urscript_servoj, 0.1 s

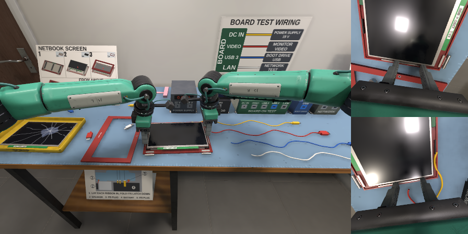R joints 105 28 -109 92 -80 80 -32, 628 -128 873, 2 -6 -100, 100 4 2, 47. L joints 98 31 -98 100 -86 89 -19, 580 124 873, 0 8 -100, -100 -5 -1, 47. Torso joints 507. Base. Head 0 38. Camera 143 1 1311, 79 1 -61, 1 -100 0
servoj([1.8382, 0.4868, -1.9070, 1.6036, -1.3902, 1.3995, -0.5527]) # right
rq_move(146) # right
servoj([1.7124, 0.5490, -1.7115, 1.7520, -1.5001, 1.5576, -0.3327]) # left
rq_move(146) # left
set_torso([0.507])
set_base([0.000, 0.000, 0.0000])
set_head([0.0086, 0.6573])

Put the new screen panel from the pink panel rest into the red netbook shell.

servoj([1.8352, 0.4867, -1.8994, 1.6084, -1.3828, 1.3882, -0.5410]) # right
servoj([1.7083, 0.5491, -1.7034, 1.7551, -1.5011, 1.5394, -0.3415]) # left
set_base([0.000, 0.000, -0.0002])
